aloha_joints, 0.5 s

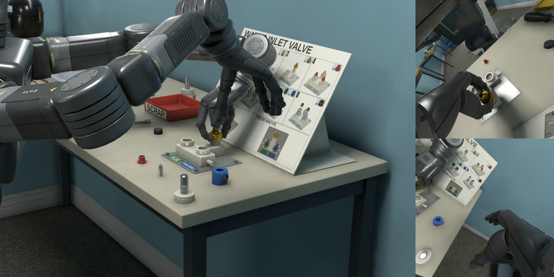R joints 118 53 -84 102 -91 76 -151, 532 -205 201, 0 0 -100, 92 38 0, 96, tips 15 -12 123, 21 106 124, 4 106 125, -13 107 122, -28 104 102. L joints 103 13 -94 47 126 -113 -122, 532 107 58, 0 0 -100, 96 29 0, 25, tips 16 -27 124, 23 -67 126, 6 -67 125, -10 -43 56, -22 -42 51. Torso joints 197. Camera 260 -1452 564, 15 94 -31, 99 -16 1
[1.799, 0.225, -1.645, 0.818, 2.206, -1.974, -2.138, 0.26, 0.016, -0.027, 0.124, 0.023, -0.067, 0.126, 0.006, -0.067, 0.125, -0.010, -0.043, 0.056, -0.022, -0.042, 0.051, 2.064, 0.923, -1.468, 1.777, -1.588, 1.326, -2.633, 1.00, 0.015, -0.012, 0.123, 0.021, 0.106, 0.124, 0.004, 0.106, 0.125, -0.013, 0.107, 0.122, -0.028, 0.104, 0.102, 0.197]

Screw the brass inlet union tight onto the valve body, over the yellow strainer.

[1.965, 0.049, -2.121, 0.769, 2.368, -2.013, -2.768, 0.10, 0.014, -0.042, 0.119, 0.022, -0.053, 0.122, 0.006, -0.059, 0.123, -0.011, -0.043, 0.056, -0.021, -0.042, 0.051, 2.066, 0.923, -1.466, 1.776, -1.587, 1.328, -2.633, 1.00, 0.015, -0.012, 0.123, 0.021, 0.106, 0.124, 0.004, 0.106, 0.125, -0.013, 0.107, 0.122, -0.028, 0.104, 0.102, 0.196]
